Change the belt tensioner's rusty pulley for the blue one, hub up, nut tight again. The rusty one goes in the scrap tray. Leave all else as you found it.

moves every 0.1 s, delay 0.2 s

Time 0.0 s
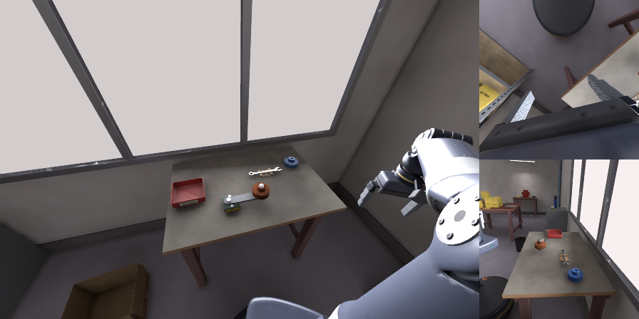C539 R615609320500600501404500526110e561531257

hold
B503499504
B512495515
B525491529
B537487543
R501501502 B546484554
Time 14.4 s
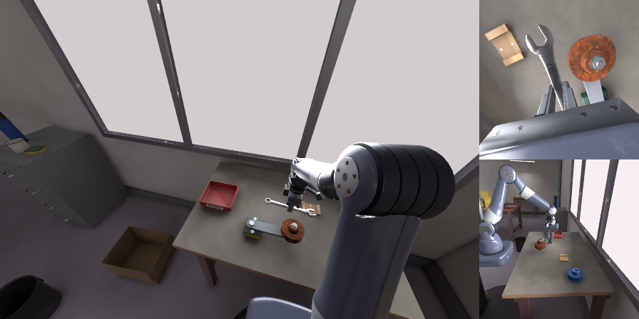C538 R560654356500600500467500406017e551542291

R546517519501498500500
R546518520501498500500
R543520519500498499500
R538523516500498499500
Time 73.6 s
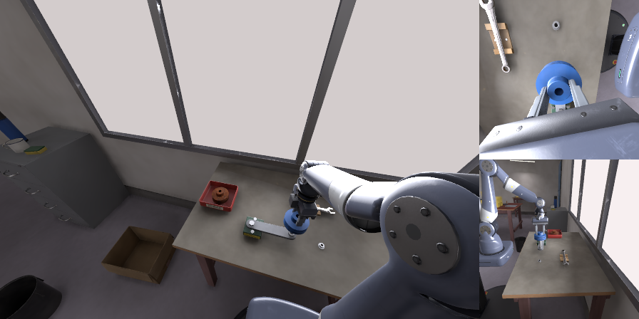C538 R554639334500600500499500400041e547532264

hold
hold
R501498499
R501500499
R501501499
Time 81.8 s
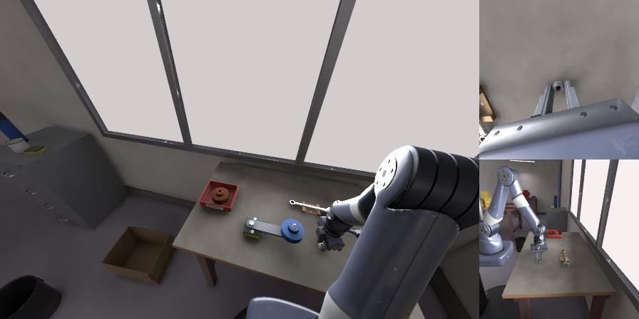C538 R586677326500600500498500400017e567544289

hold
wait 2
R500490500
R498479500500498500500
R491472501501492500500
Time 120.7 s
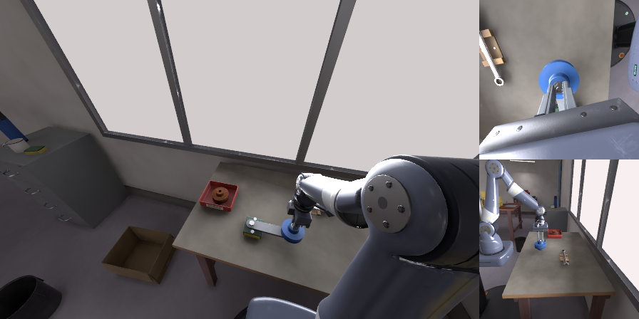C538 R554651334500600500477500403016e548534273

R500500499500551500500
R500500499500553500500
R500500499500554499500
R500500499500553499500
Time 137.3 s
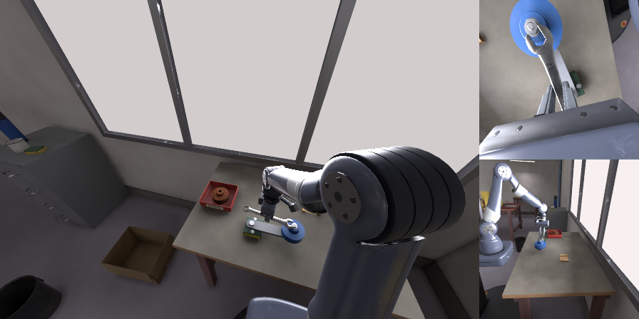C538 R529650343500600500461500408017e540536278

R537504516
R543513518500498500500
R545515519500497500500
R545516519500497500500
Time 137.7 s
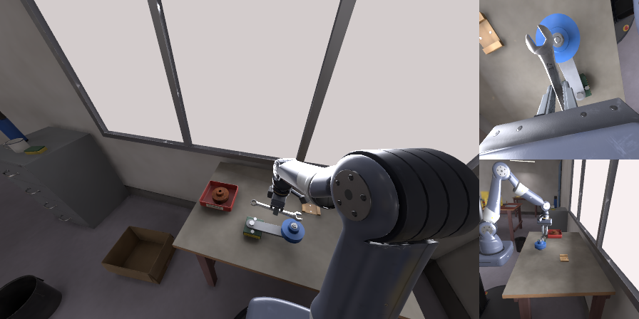C538 R542648349500600500463500407017e545538283

R546517520500497499500
R546517519
R546517519501498500500
R545516519501497500500
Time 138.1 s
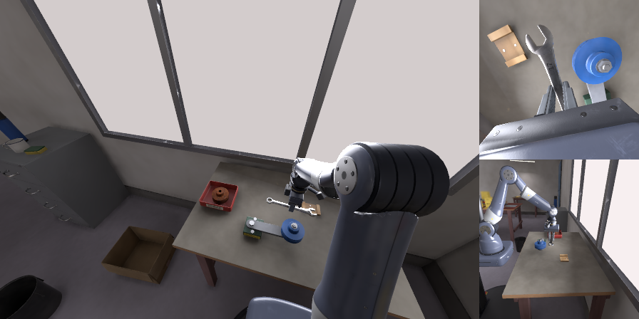C538 R562656357500600499467500405017e553544294

R545517519500497500500
R543521518500498499500
R539524516501498499500
R526525511
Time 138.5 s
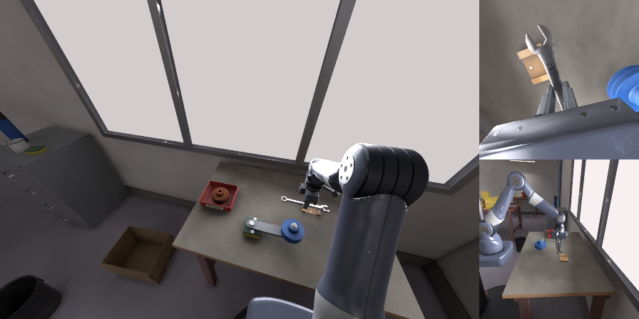C538 R581664366500600500471499404017e564553304

R513524505500499500500
R504518501
R501511500
R500504500
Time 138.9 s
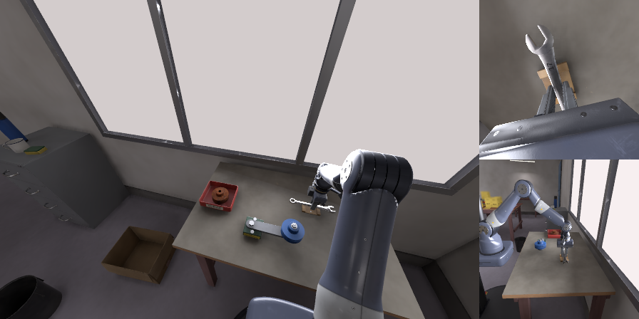C538 R591675370500600499473499404017e569561310

R500501499501500500519
hold
R500500499500500500500
hold
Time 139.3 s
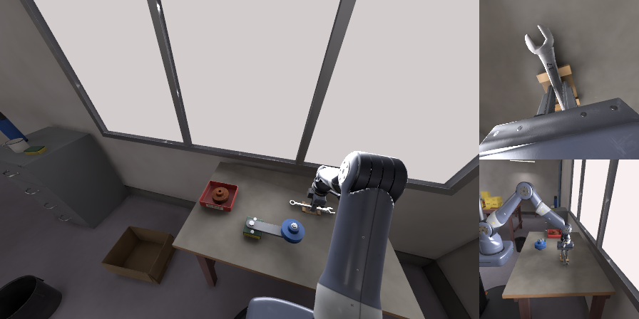C538 R591677370500600500473500404023e569561311

hold
hold
R499491499
R499481499500500500505
R499470497
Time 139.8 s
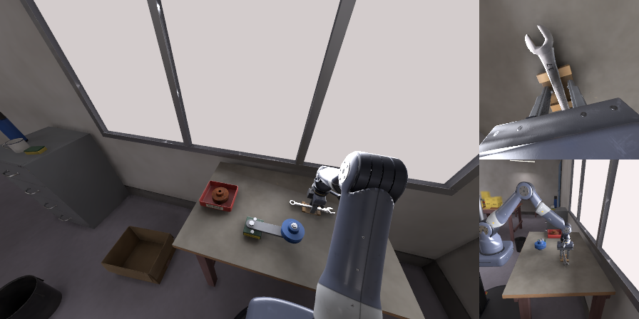C538 R591677370500600500473500404036e569561310

R499461495500500500534
R497457490
R495457485500500500540
R494462483500500500540
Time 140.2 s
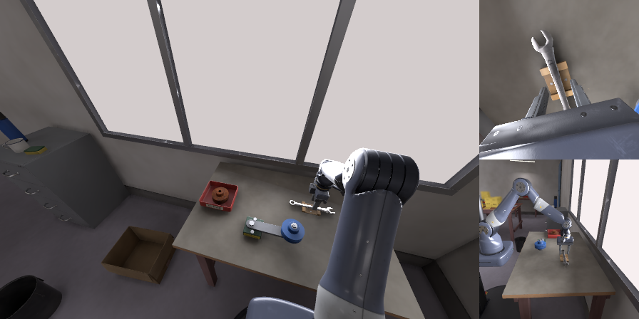C538 R591663369500600500473500404055e566553303

R494467483500500500540
R495476486500500500533
R497484491
R499492495
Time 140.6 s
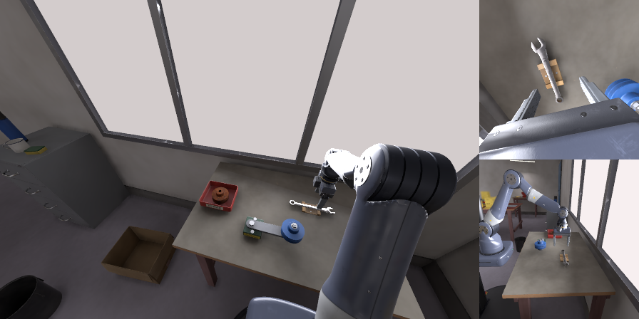C538 R588647363501600501473501404091e562545293

hold
hold
hold
hold
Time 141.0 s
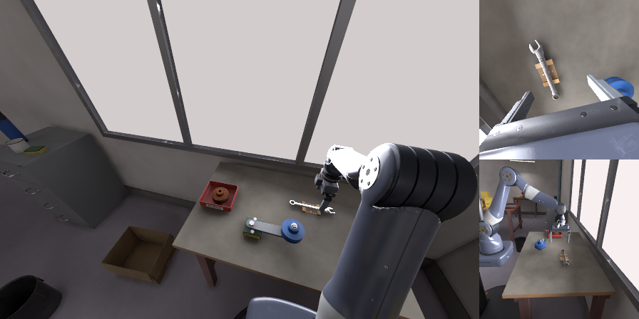C538 R588644361501600500473501404110e562544291

hold
hold
hold
hold
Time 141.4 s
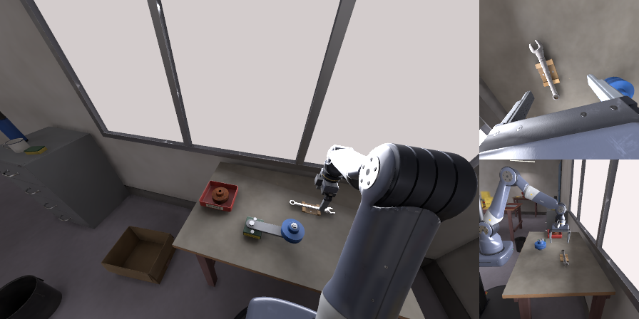C538 R588644361501600500473501404110e562544291

hold
hold
hold
hold
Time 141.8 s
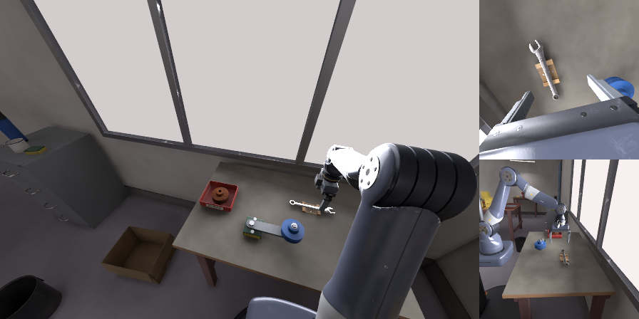C538 R588644361501600500473501404110e562544291

done
